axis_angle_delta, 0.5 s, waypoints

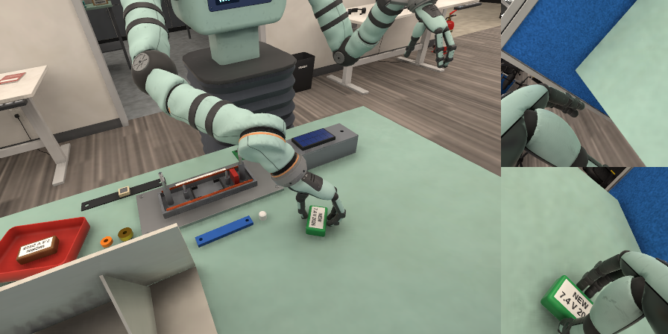R 586 -80 871, 0 0 -100, 64 77 0, 36, tips 13 15 105, 18 64 105, 3 64 105. L 414 329 1054, 0 0 -100, -100 0 0, 81, tips 13 10 103, 18 -89 104, 3 -90 105. Base. Camera 903 -320 1293, -75 27 -60, 40 91 -9

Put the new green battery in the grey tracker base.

right position: -0.1 -0.2 1.5; rotation: -0.20 0.02 -0.98 1.3; gripper: 1.8; thumb: 0.1 1.2 -0.2; index: 0.0 -0.8 -0.2; middle: 0.0 -0.5 -0.1
left position: 0.0 0.0 0.0
base: 0.0 0.0 0.0
